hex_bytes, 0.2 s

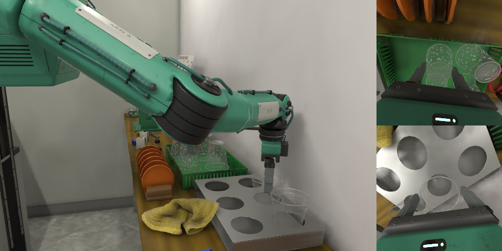R 227 346 788, 0 100 1, 25 -1 97, 105. L 3 354 1114, 0 100 0, -15 0 99, 64. Base. Camera 452, 0 23 97, 100 0 0

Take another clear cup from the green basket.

8008008008008008000C880180080080A7EC803724800800800
